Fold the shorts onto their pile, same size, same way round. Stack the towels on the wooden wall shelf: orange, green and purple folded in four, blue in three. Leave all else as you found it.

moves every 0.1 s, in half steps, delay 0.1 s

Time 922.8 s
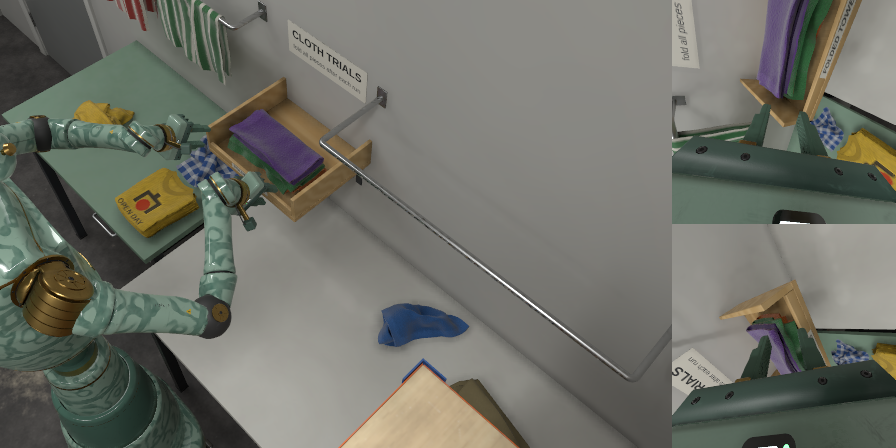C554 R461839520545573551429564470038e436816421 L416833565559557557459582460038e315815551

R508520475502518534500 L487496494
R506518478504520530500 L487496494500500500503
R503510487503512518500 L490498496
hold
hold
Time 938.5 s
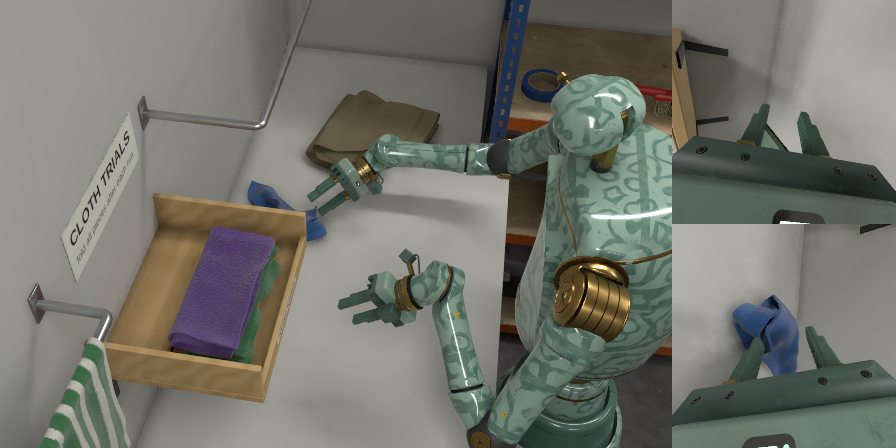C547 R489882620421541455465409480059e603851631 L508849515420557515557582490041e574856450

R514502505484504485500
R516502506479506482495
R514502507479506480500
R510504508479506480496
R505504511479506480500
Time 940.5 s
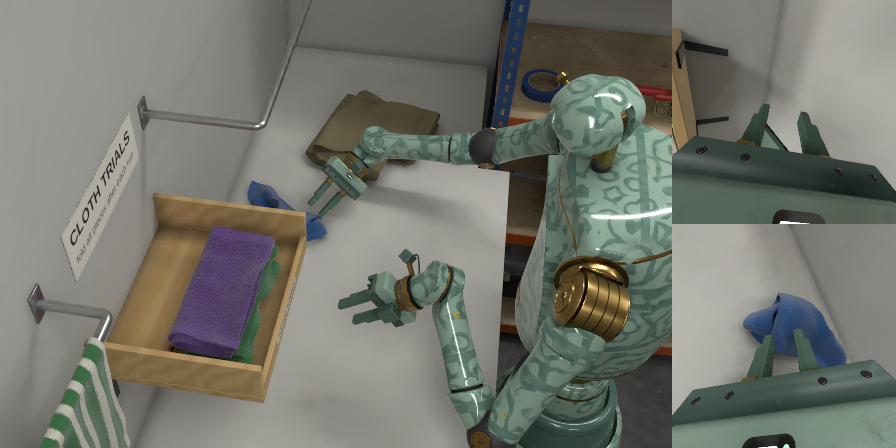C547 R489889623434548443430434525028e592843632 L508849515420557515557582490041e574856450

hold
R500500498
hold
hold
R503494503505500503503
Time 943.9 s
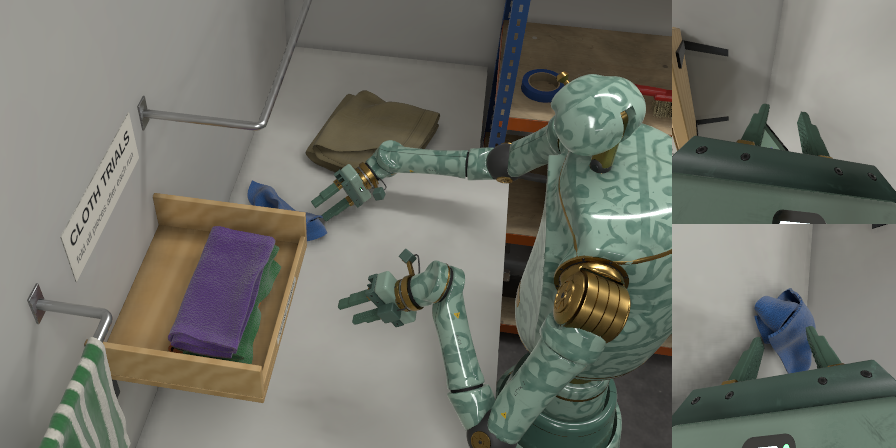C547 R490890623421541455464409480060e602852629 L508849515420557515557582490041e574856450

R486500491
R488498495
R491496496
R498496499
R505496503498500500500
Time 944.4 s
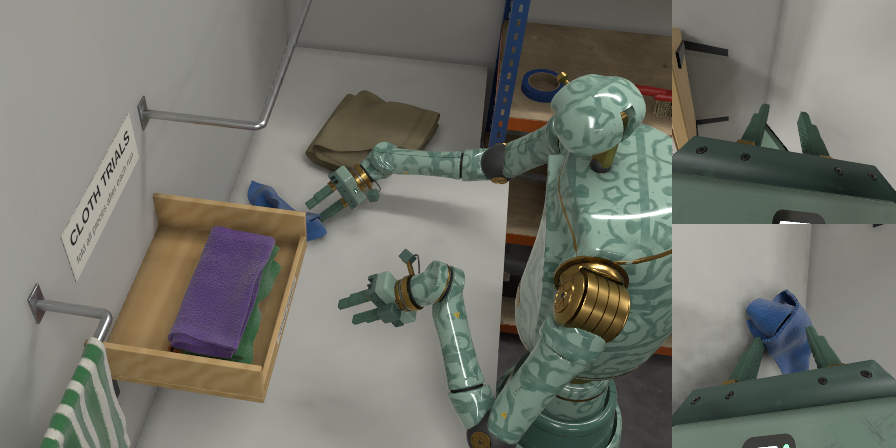C547 R488890621421541455464409480060e600851628 L508849515420557515557582490041e574856450

R508494508496502499500
R509490510491504496500
R507488511486506493500
R502488510483508490500
R498488507481510488500
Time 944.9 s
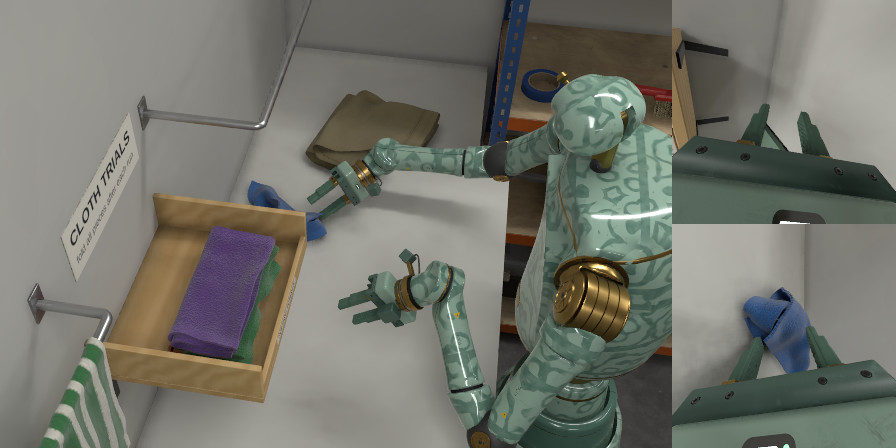C547 R489888623421540455460409488060e601851629 L508849515420557515557582490041e574856450

R496488507481510488500
R493490506483510490500
R490492502486508493500
R487494499488506495500
R487494497
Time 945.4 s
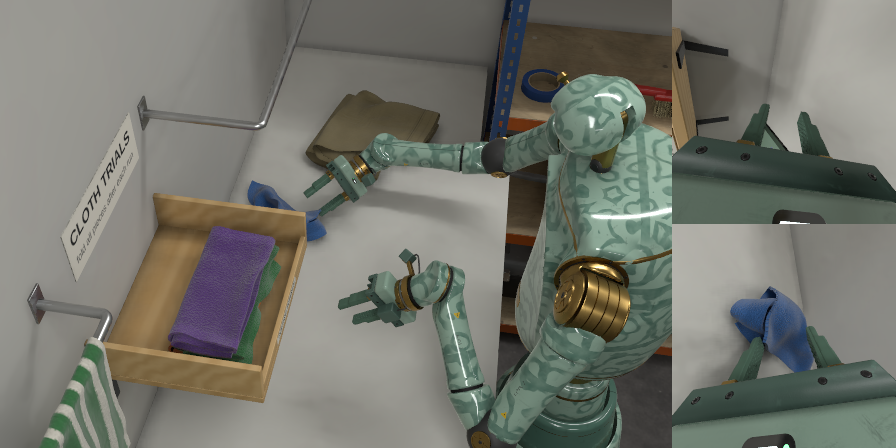C547 R487886624421541455452412506060e600849631 L508849515420557515557582490041e574856450

R488496495
R490498494500500500500
hold
R500498498
hold
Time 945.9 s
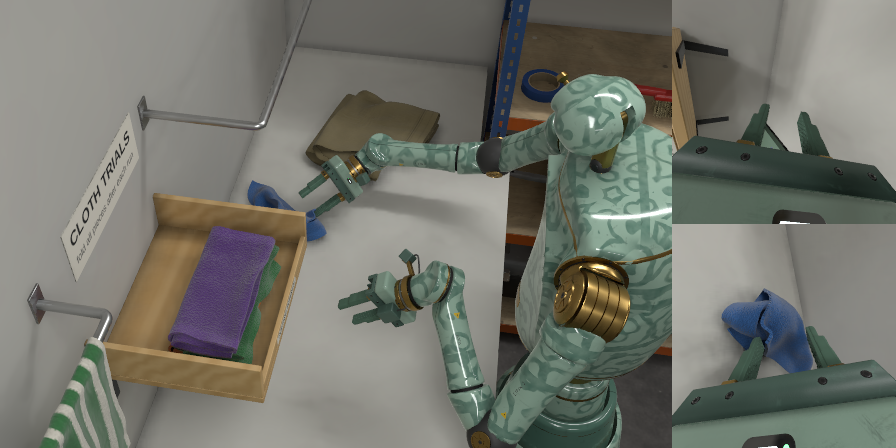C547 R485885623421541455451413507060e597848630 L508849515420557515557582490041e574856450

hold
R500500498500500500492
R501502498500500500483
R503504495
R503506495500500500491
R503508495
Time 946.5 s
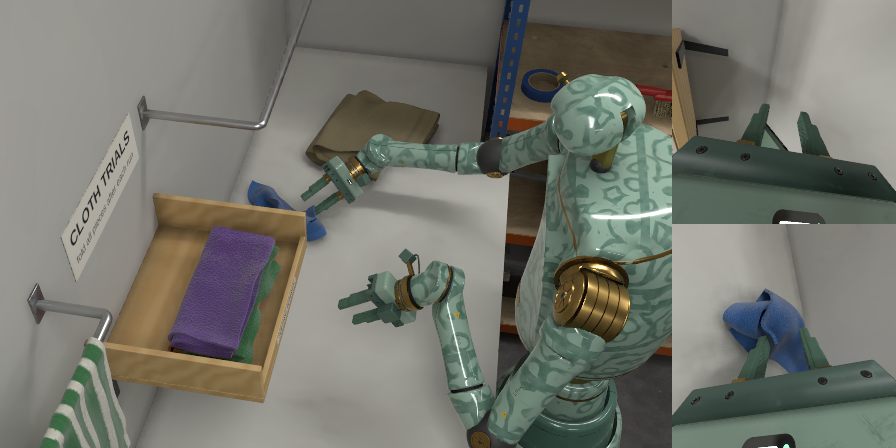C547 R485886623421541455451413507034e597849630 L508849515420557515557582490041e574856450

R505508497500500500491
R505508497
R503506497500500500491
R503506495
R503506497500500500492
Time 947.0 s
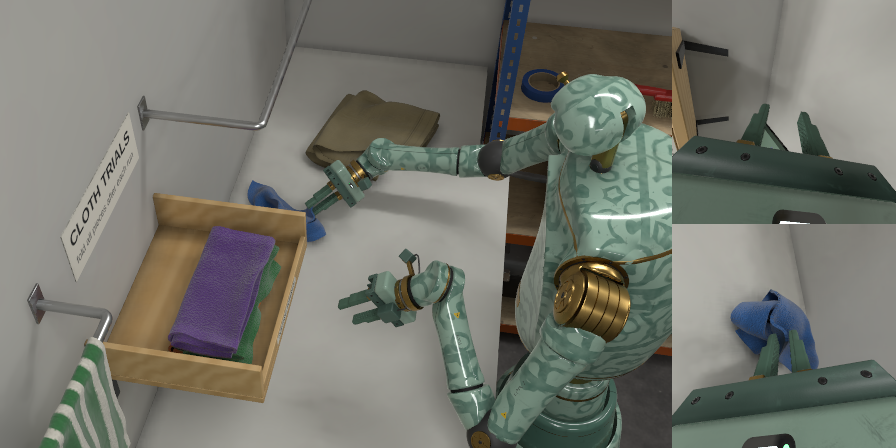C547 R486888622421541455451413507016e598850629 L508849515420557515557582490041e574856450

R506508499
R506508499500500500495
R506508499
R506508499
hold
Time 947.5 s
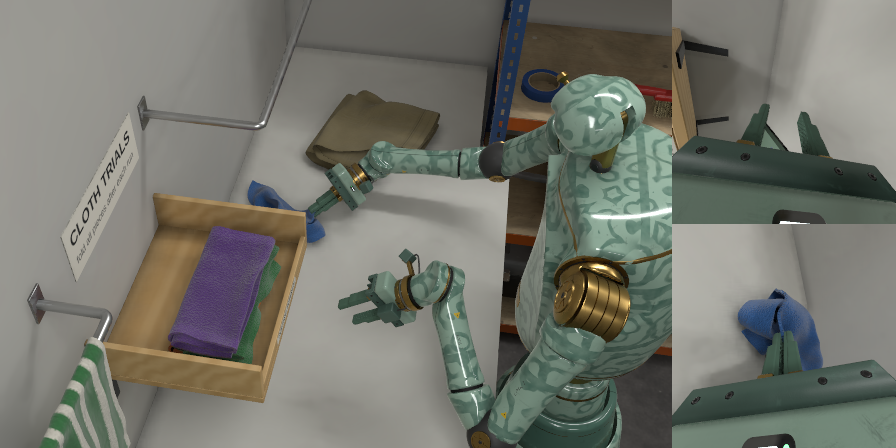C547 R487890621421541455451413507002e599850628 L508849515420557515557582490041e574856450

hold
hold
R506484499
R513466495
R520444491
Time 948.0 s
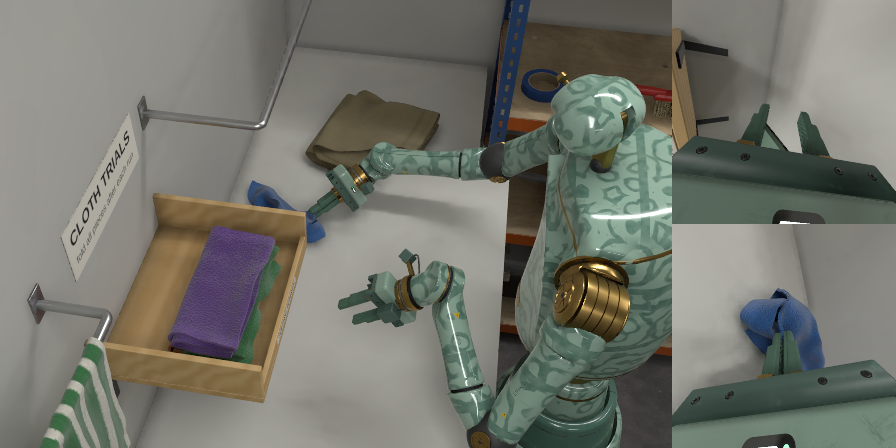C547 R488890621421541455451413508002e600851628 L508849515420558515557582490041e574856450

R525432486
R526424481498498500500
R526424479
R522424478
R515424478503496503500 L502498500502500500500
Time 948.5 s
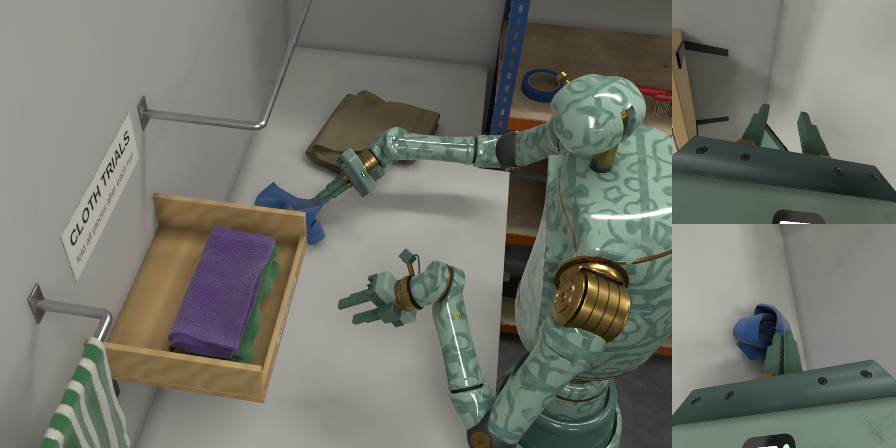C547 R493873618421541455451413508002e609849637 L508849515420557515557582490041e574856450

R508432475510488508500 L502498501508500498500
R504444472519480512500 L503498505514500497500
R501450469522476513500 L504496509518500496500
R500454465524476515500 L507494511519500495500
R499456461526476514500 L509494512518500496500
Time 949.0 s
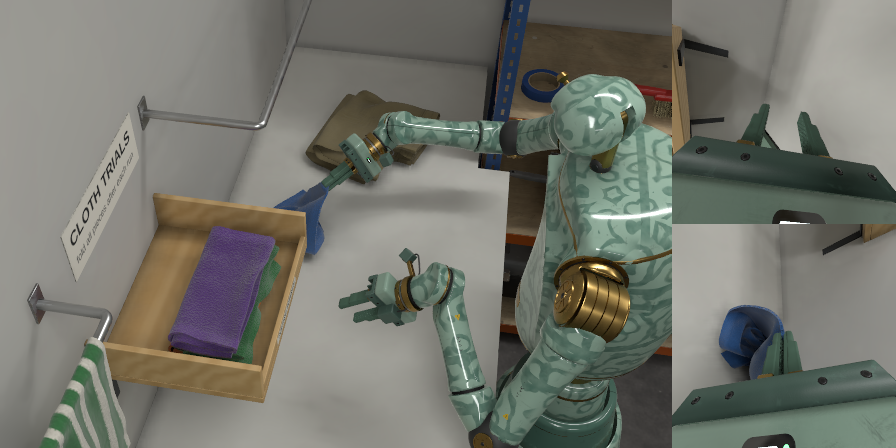C547 R495856612423541451457410492002e609844643 L509849516421558519558581497041e575856449

R498458459526474514500 L509494512518500496500
R499460461524474515500 L510492514518500496500
R499462463524476515500 L510492514518500496500
R500462467524476515500 L509494512518502496500
R503460470526476514500 L509494510518500496500
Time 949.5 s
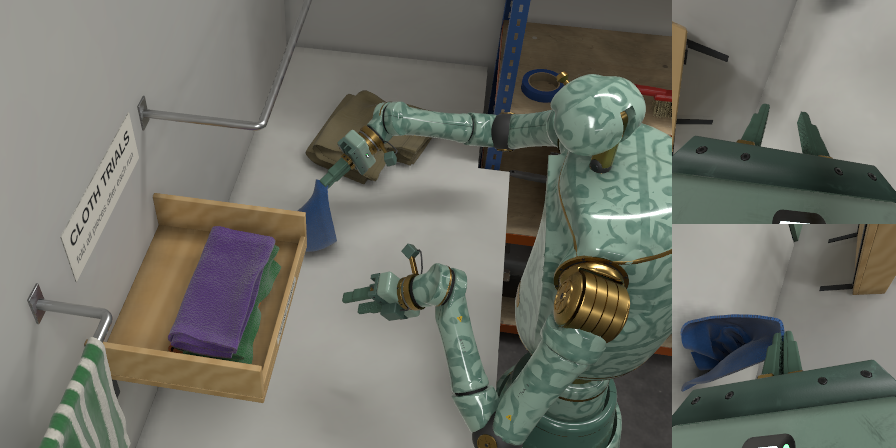C547 R495846602429543444474410464002e603840644 L511847520423557529562578510041e577858450

R504460474527478516500 L507494511518500496500
R507462476527480516500 L507494513518500496500
R507462476525478517500 L509494512518500496500
R508464475525478517500 L509492510516500496500
R509464477527478516500 L507494511516502496500
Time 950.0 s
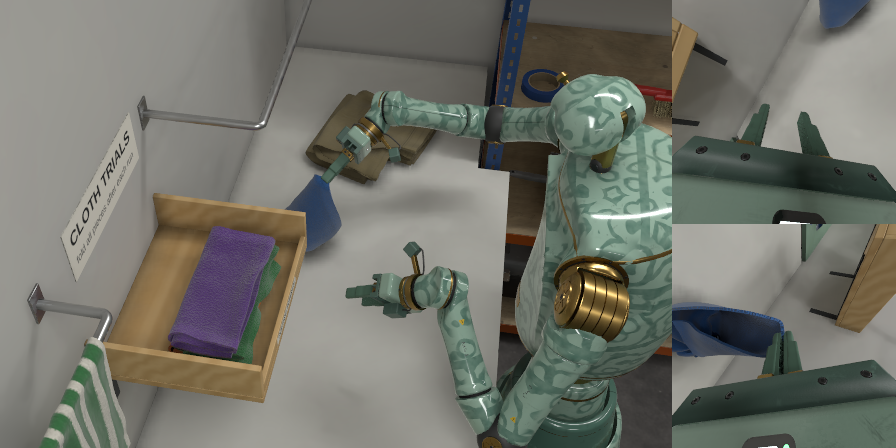C547 R495836595434547441496420441002e597835645 L513846523426555538565573522041e579859450

R509464479527480516500 L507494511518502496500
R512464481527480516500 L506494509518500496500
R512466481525478517500 L508494508516500496500
R511466485525478519500 L509494510516500496500
R509468486525482517500 L507494511516500496500
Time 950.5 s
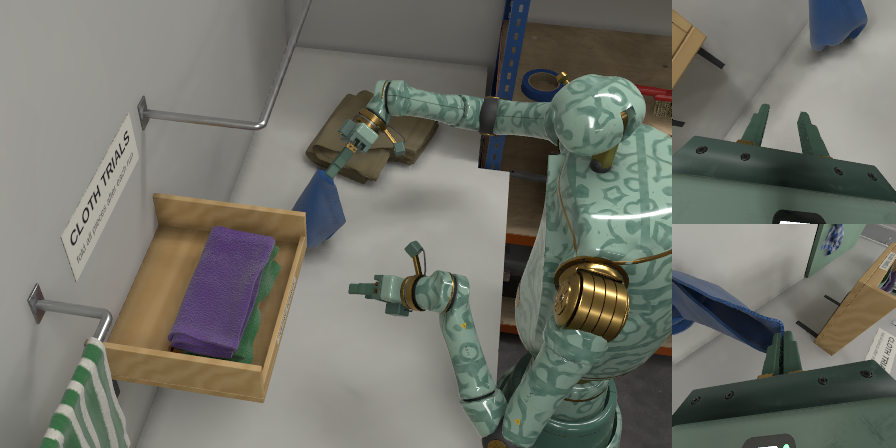C547 R498826590438551440520437425002e593830646 L515844525428552546568566532041e582859449

R506480490517490510500 L503494505510500498500
L502496501
R502498500
hold
R502496500502498501500
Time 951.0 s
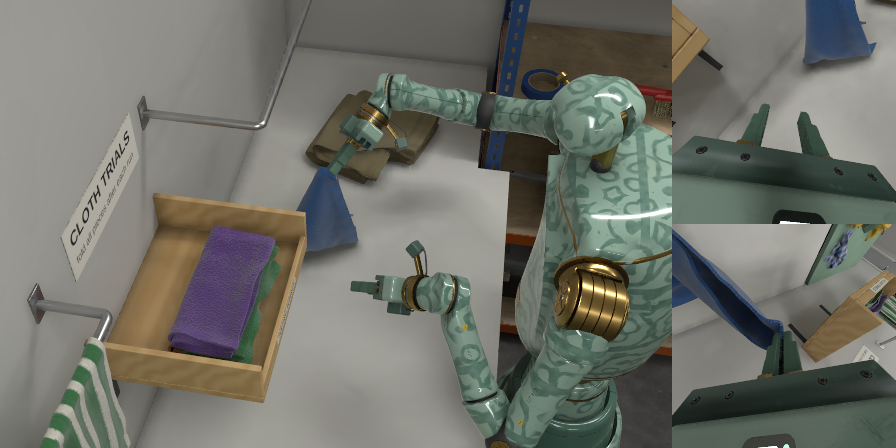C547 R499822588439554441531448420002e591827646 L516843527429550550569563536041e583860450

R505488495510492508500 L503498503506500499500
R508476490520486514500 L506496507514500497500
R510470489527484516500 L509494510518500496500
R512468489529482518500e483482498 L509494510516500496500
R512468489529482518500 L507494511516500496500
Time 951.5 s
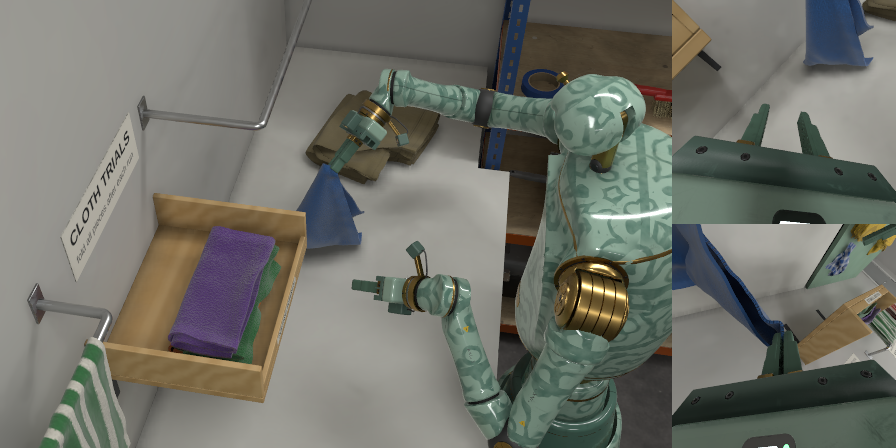C547 R500818586440556443541461418002e589824647 L516843528430547553570558541041e585861449

R512468489527482518500 L506492509516500496500
R510470491527482518500 L506492509516500496500
R513468493527482518500 L508492508516500496500
R511468495529482518500 L507494511518500496500
R512468497529484518500 L507494511518502496500
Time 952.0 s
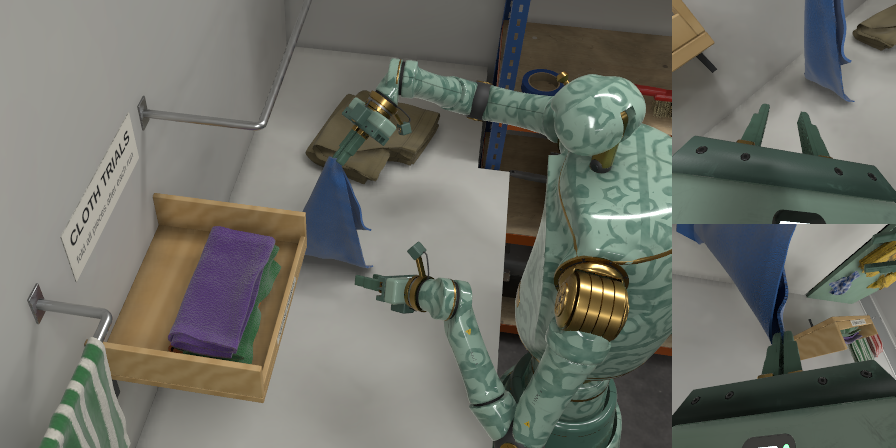C547 R503810584439560448558490419002e585819647 L518841531431542560572549548041e588862450

R512468497529484518500 L506494509516502496500
R512470497529486518500 L508492508516500496500
R510470500529486518500 L509492510516500496500
R510468500529486518500 L506494509516500496500
R510468500531486517500 L506494509516500496500
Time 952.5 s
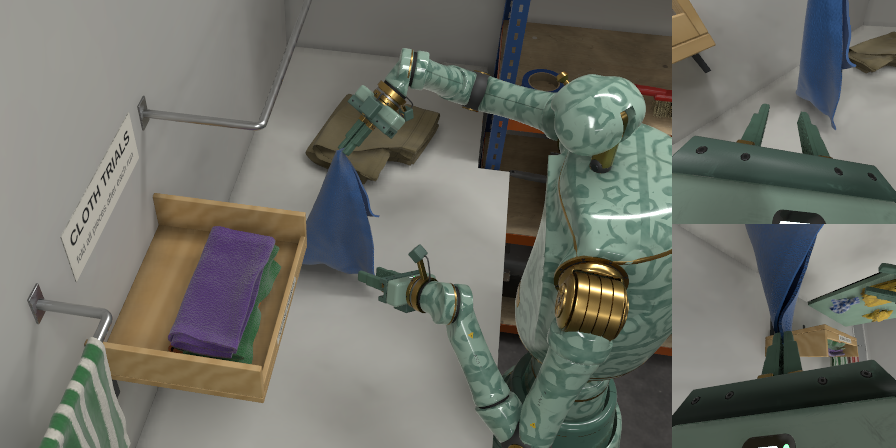C547 R506802583436562456568520429002e583812648 L520839533433535566574539555041e591863451

R510468498531486517500 L506492509516500496500
R510466500529484518500 L508492508516500496500
R512466499529484518500 L508494508518500496500
R512468499529486520500 L507492511518500496500
R512466499529488520500 L506492509516500496500
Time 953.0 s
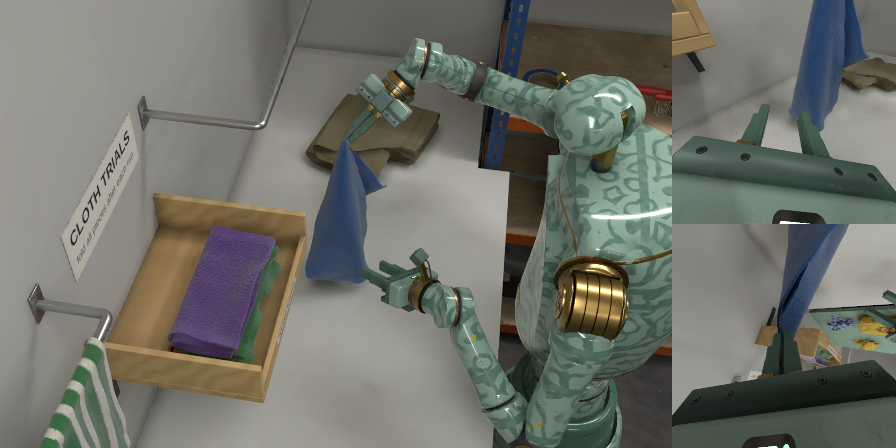C547 R508793583430563465571550450002e580804648 L522838536435527571576526560041e596864452

R511464502531490517500 L506492509516500496500
R511464503531490517500 L508492508516500496500
R513466501531490517500e490478494 L508494508516500496500
R513464503531490519500 L508494508516500496500
R511462503531490519500 L506492509516500496500
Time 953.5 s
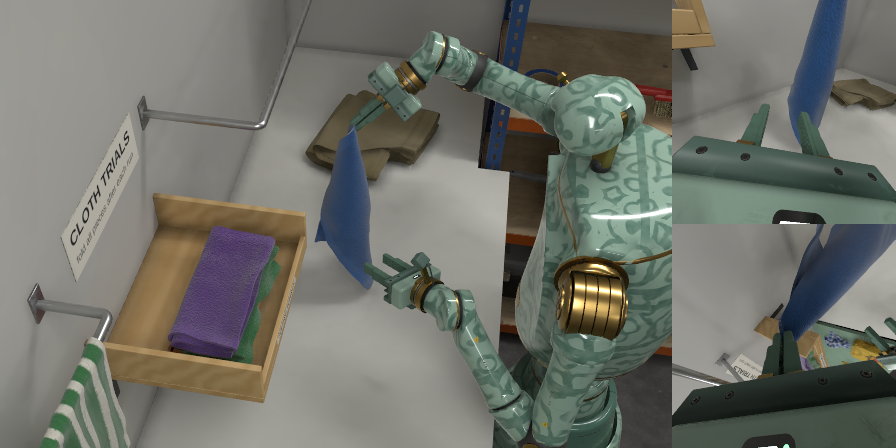C547 R511784584423559475564572474002e578798647 L523836538436519574576515563041e600866454

R511462503531490519500 L506492509516500496500
R513462503531492517500 L506494509516500496500
R513464503531492517500 L506494509516500496500
R511468503526492514500 L506494507514500497500
R507476502519494512500 L505496505510502498500
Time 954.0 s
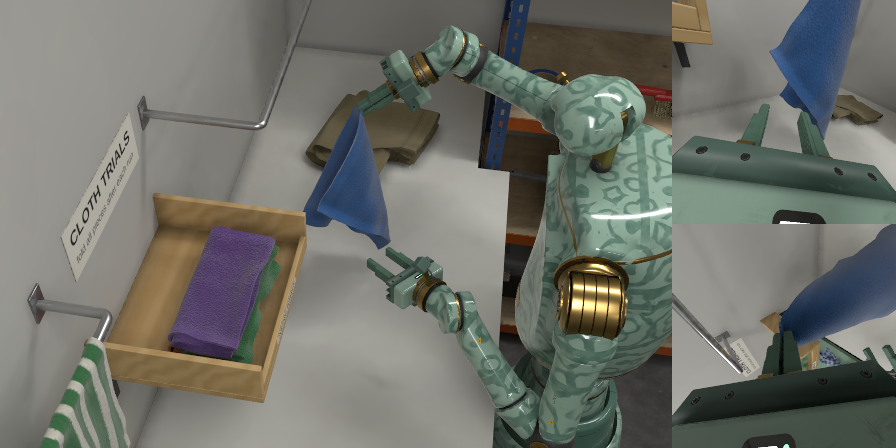C547 R514775584417553483554584498002e577792647 L524834540436512576577504564041e603866456

R504486501512496505500
R502494500505498503500 L502498500502500501500
hold
hold
hold
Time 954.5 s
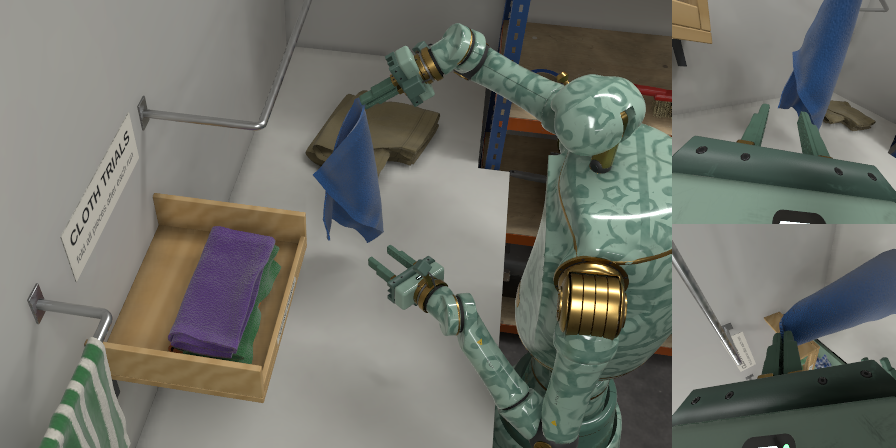C547 R515772585414550486549587508002e577790647 L525834541436509577577500564041e605866456

L500498500
hold
hold
hold
hold
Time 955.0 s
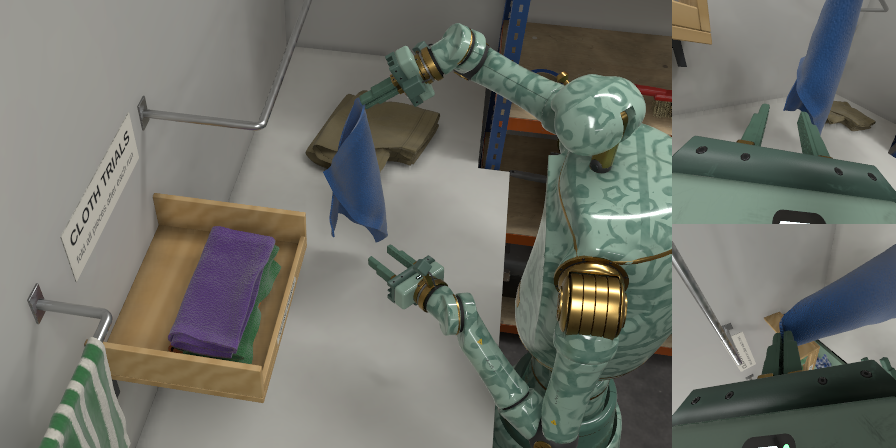C547 R515772585414550486549587508002e577790647 L525834541436509577577500564041e605866456

hold
hold
hold
hold
hold
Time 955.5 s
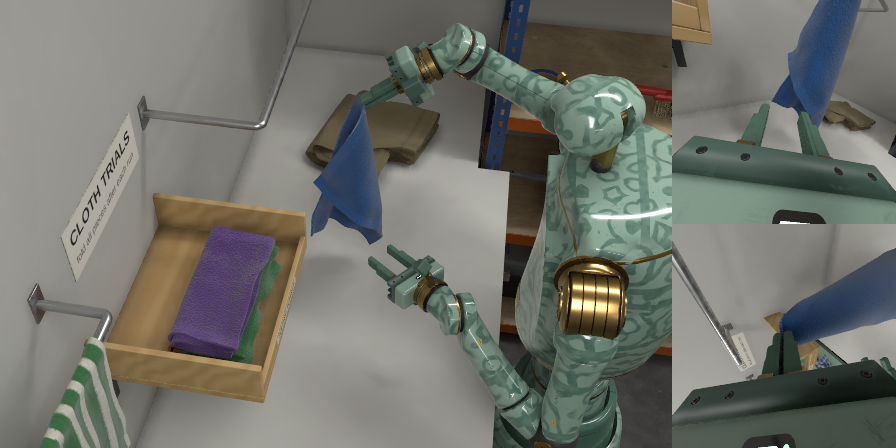C547 R515772585414550486549587508002e577790647 L525834541436509577577500564041e605866456

hold
hold
hold
hold
hold
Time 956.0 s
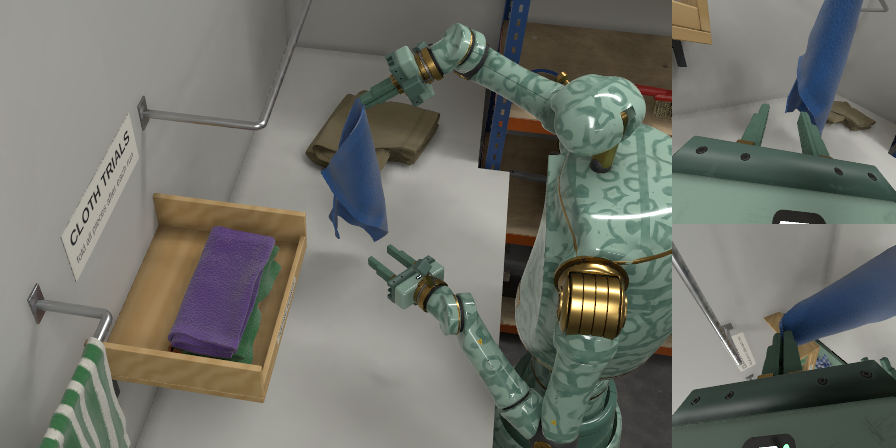C547 R515772585414550486549587508002e577790647 L525834541436509577577500564041e605866456

hold
hold
hold
hold
hold
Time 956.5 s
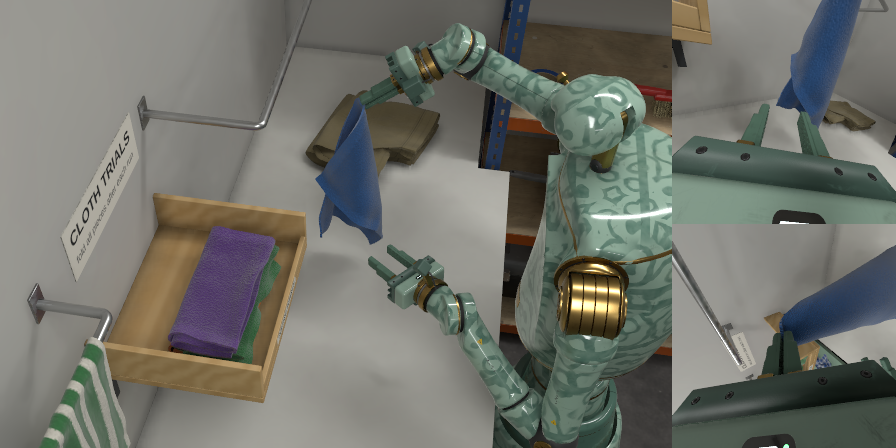C547 R515772585414550486549587508002e577790647 L525834541436509577577500564041e605866456

hold
hold
hold
hold
hold
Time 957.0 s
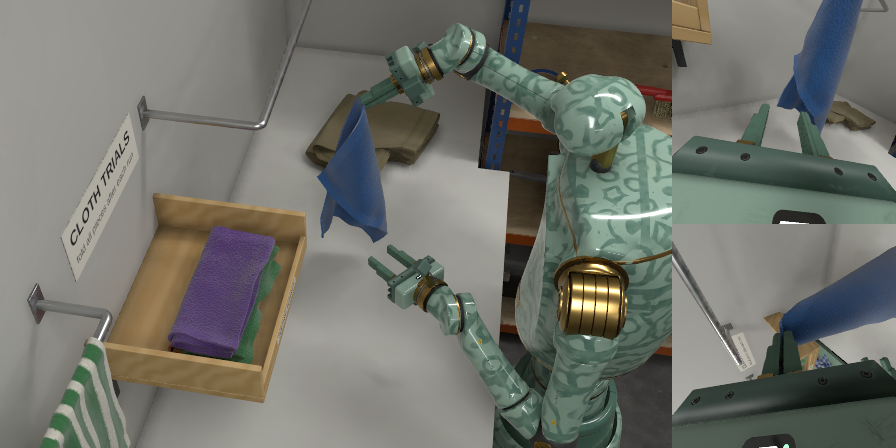C547 R515772585414550486549587508002e577790647 L525834541436509577577500564041e605866456

hold
hold
hold
hold
hold
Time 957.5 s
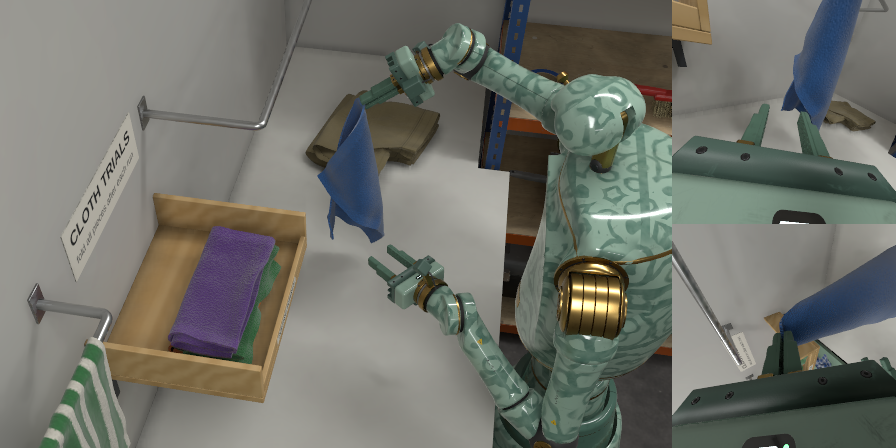C547 R515772585414550486549587508002e577790647 L525834541436509577577500564041e605866456

hold
hold
hold
hold
hold
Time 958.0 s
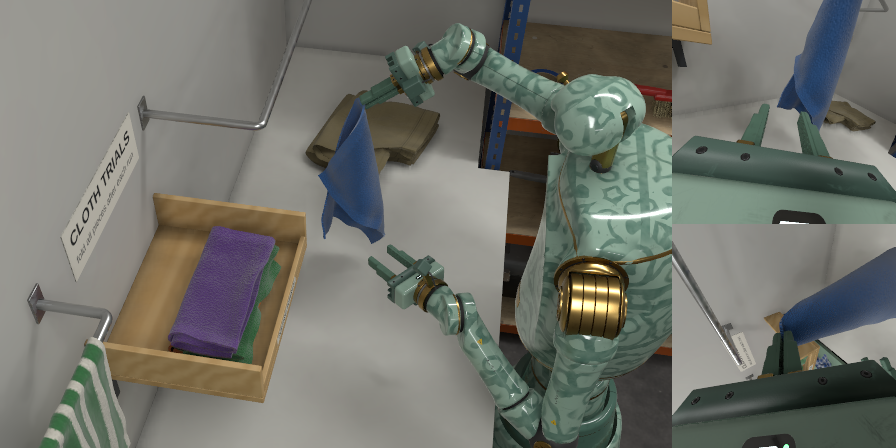C547 R515772585414550486549587508002e577790647 L525834541436509577577500564041e605866456

hold
hold
hold
hold
hold
